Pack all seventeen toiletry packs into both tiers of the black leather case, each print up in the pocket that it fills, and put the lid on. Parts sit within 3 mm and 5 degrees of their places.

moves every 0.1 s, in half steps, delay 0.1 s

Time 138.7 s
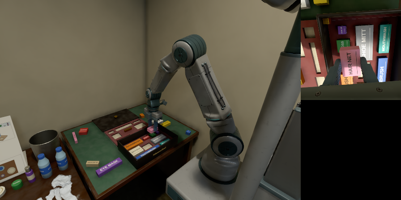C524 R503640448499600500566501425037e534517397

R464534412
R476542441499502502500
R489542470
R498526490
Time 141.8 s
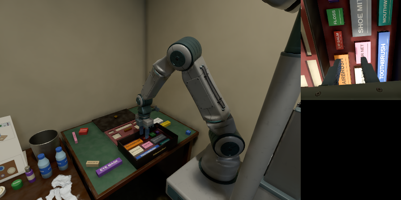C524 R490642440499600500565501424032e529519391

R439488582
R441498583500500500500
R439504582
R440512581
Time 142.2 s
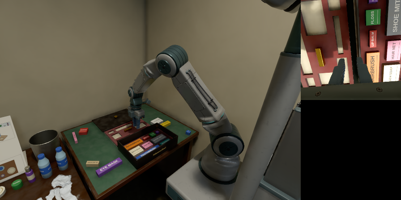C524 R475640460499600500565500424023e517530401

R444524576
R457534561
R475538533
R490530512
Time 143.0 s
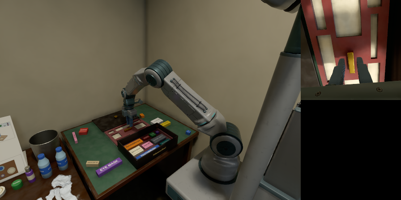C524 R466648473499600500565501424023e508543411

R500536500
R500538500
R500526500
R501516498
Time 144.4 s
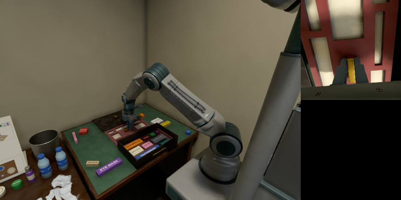C524 R465656472499600500565501424014e506547413

R501450498
R505422494
R512406486
R528416466
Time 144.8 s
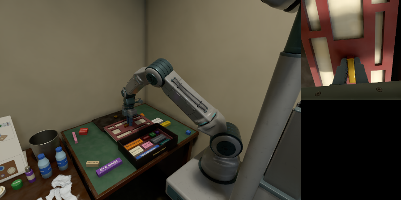C524 R466644472499600500565501424014e509541411

R549442445
R562470426
R569490417
R572500414
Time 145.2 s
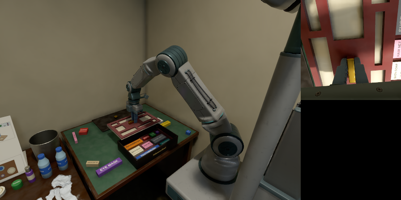C524 R477633459498600500565501424014e520528401

R573502415
R572504417
R566508422
R548514443
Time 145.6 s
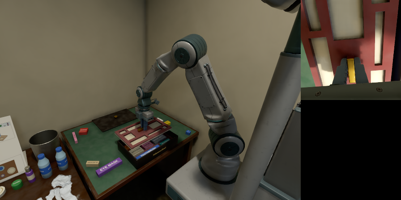C524 R494635439498600500565501424014e536515389

R527520468
R512514486
hold
hold
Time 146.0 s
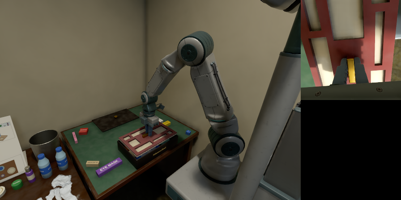C524 R498638434499600500565501424014e537514388

hold
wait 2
R500502500
R500508500
R502510501
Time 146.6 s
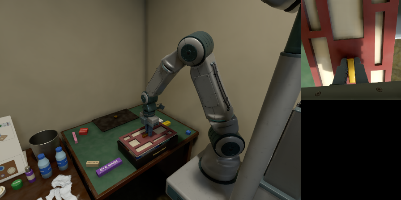C524 R498638434499600500565501424014e537515389

R502510501
R500508500
R500508500
R500510500
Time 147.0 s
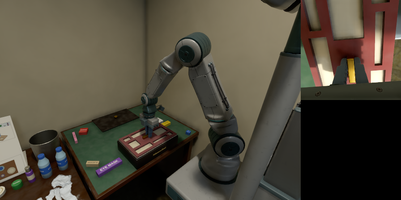C524 R498641435499600500565501424014e535516389

R500510500
R500510500e488506498
R501510498
R501510498
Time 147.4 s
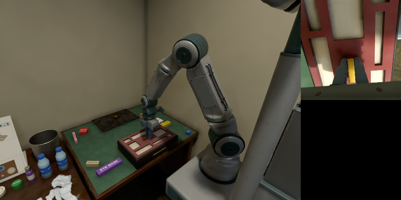C524 R498643435499600500565501424014e533517390

R500510500
R500510500
R500510500
R502510501
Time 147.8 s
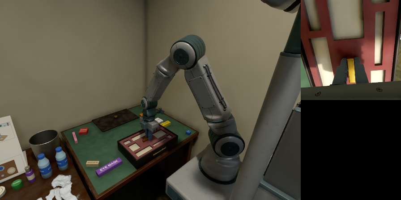C524 R498646434499600500565501424014e531518390

R502510501
R500510500
R500510500
R500510500
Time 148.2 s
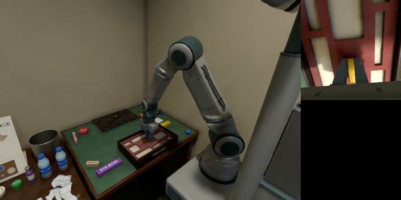C524 R498648435499600500565501424014e529519392

R500510500
hold
R500502500
hold
hold
R500500500
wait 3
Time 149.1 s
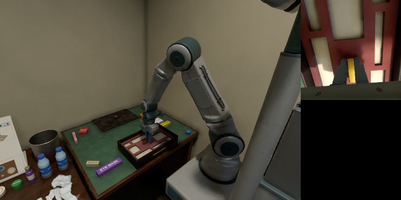C524 R498649434499600500565501424014e529520392

R500500500500500500510
R500500500500500500508
hold
hold
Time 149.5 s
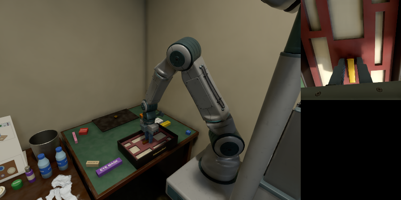C524 R498649434499600500565501424022e529520392

R500494500
R500480503
R498466514500502500500
R493462539
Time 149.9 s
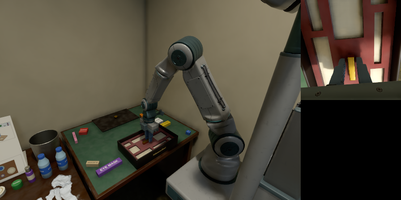C524 R498646435499600500565501424022e530519391

R489470566500504500500
R486484588500506500500
R485496599500508500507
R484500604500508500500
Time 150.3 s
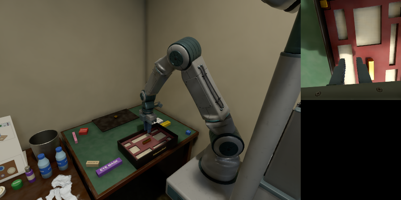C524 R495641450499600500562501421022e529520395

R484500604500506500507
R485500602502506501500
R485500602502508501506
R484500604500508500500
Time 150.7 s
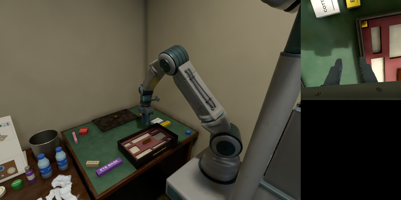C524 R491641476499600500557501418041e521530411

R482502602500506500506
R483504601503506500500
R485504602503508500500
R484506604502508501500
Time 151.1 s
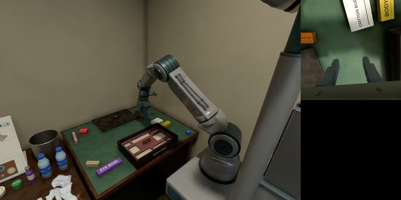C524 R488641495499600500553500415047e517539421

R483512601500506500500
R484520596500506500500
R486528585502506501500
R492534556
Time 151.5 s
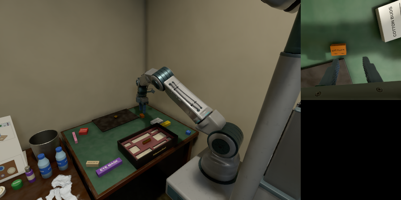C524 R484646518500600500548500412047e516560441

R495532527502502501500
R496518507
hold
R500498500
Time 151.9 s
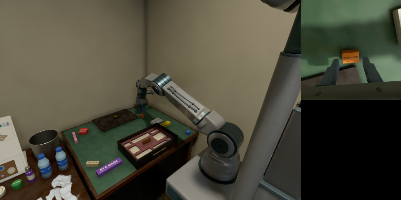C524 R484650522499600500548500412047e517565444

hold
R500504500
R501516498
R501528498
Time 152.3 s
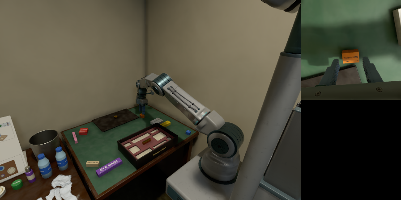C524 R484651522499600500548501412047e516566444

R502530501
R500524500
R500514500
R500508500
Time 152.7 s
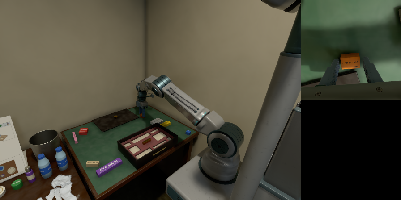C524 R484657522499600500548501412047e516568445

hold
hold
R500500500500500500483
hold
